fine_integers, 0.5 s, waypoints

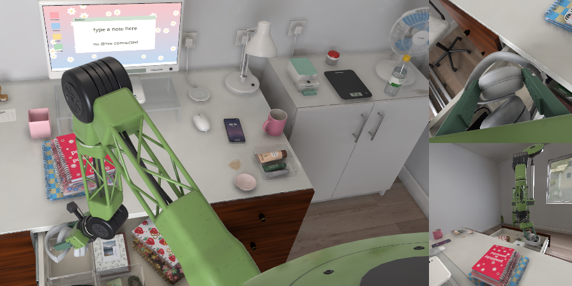R 810 156 813, 53 40 -75, 59 -81 -1, 73. Camera -92 406 2132, 53 -49 -69, -58 -81 12
81046,15605,81314,-26050,-8386,-9898,7326

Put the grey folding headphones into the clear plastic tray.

80958,15650,76802,-26040,-8385,-9901,5999
